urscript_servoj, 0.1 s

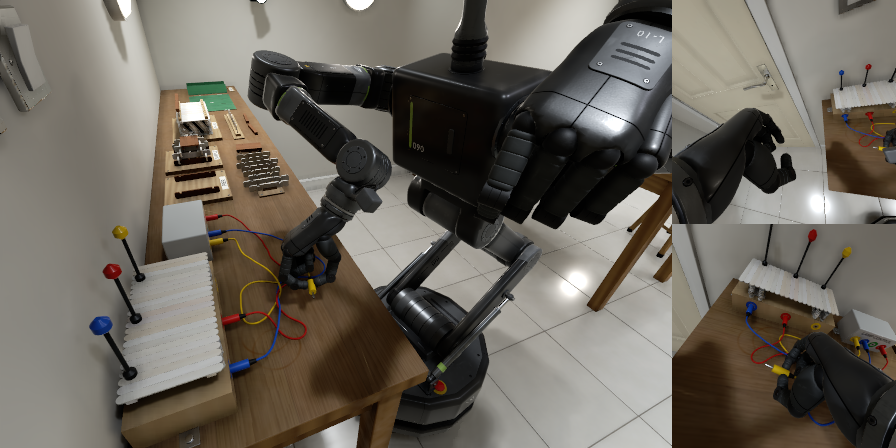R joints 109 0 -103 99 -119 84 -47, 483 112 44, 6 26 -96, 91 -41 -5, 1, tips 18 35 106, 19 57 108, 7 45 64, -10 42 57, -22 42 52. L joints -1 111 45 111 101 -79 55, 441 344 313, 6 -22 -97, -96 -27 0, 8, tips 17 -30 107, 18 -63 108, 6 -43 74, -10 -40 66, -21 -39 60. Torso joints 184. Base. Camera 672 456 450, -47 -68 -57, -83 55 2
servoj([1.9025, 0.0076, -1.8023, 1.7236, -2.0703, 1.4691, -0.8255]) # right
rq_move(252) # right
set_thumb([0.018, 0.035, 0.106]) # right
set_index([0.019, 0.057, 0.108]) # right
set_middle([0.007, 0.045, 0.064]) # right
set_ring([-0.010, 0.042, 0.057]) # right
set_little([-0.022, 0.042, 0.052]) # right
servoj([-0.0195, 1.9291, 0.7859, 1.9335, 1.7621, -1.3840, 0.9584]) # left
rq_move(233) # left
set_thumb([0.017, -0.030, 0.107]) # left
set_index([0.018, -0.063, 0.108]) # left
set_middle([0.006, -0.043, 0.074]) # left
set_ring([-0.010, -0.040, 0.066]) # left
set_little([-0.021, -0.039, 0.060]) # left
set_torso([0.184])
set_base([0.000, 0.000, 0.0000])

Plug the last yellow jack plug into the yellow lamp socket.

servoj([1.8974, 0.0016, -1.7797, 1.6771, -1.9978, 1.5926, -0.6589]) # right
rq_move(255) # right
set_thumb([0.018, 0.037, 0.104]) # right
set_index([0.019, 0.054, 0.106]) # right
set_ring([-0.010, 0.042, 0.056]) # right
set_little([-0.022, 0.041, 0.052]) # right
rq_move(232) # left
set_thumb([0.017, -0.029, 0.106]) # left
set_index([0.017, -0.064, 0.108]) # left
set_ring([-0.010, -0.040, 0.065]) # left
set_base([0.000, 0.000, 0.0001])
